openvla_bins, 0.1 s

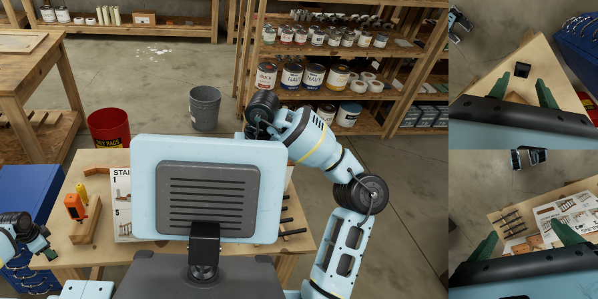R 74 62 807, -7 75 66, -100 -6 -4, 110. L -643 367 1067, 8 66 75, -70 -50 51, 54. Base. Camera 1058, 7 -75 -66

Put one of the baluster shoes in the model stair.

128 128 128 128 128 128 255 128 131 130 128 128 128 126 128 128 128
